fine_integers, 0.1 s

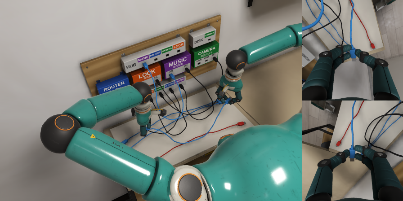R 388 -176 172, 11 -4 -99, 88 46 7, 9, tips 0 -14 145, 12 12 146, -12 12 146. L 418 194 183, 16 -1 -99, -84 52 -14, 7, tips 0 14 144, 12 -11 146, -12 -11 146. Base. Camera -198 363 980, 66 -23 -71, -42 -90 -11
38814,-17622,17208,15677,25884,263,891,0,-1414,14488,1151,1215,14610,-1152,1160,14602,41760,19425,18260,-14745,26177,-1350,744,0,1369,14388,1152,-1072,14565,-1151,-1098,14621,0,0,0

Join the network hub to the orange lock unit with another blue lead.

40120,-16029,19708,13528,27180,453,0,0,319,13746,1152,-115,14095,-1152,-64,14088,43496,18991,21161,-12554,27351,-1645,0,0,-153,13666,1152,63,14046,-1152,228,14011,10,-1,0
